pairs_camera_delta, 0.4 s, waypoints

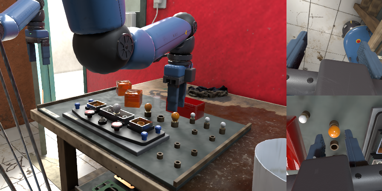R 98 28 719, -3 95 30, -54 24 -81, 38. L -433 -147 1005, -3 95 30, 79 21 -58, 94. Base. Camera 320, 3 -95 -30

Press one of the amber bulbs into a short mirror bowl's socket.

R: position x=+0 y=+4 z=+1 rotation rx=+0.1 ry=+0.0 rz=-0.1 | L: position x=+0 y=+0 z=+0 | base forward=+0 left=+0 turn_left=+0.0
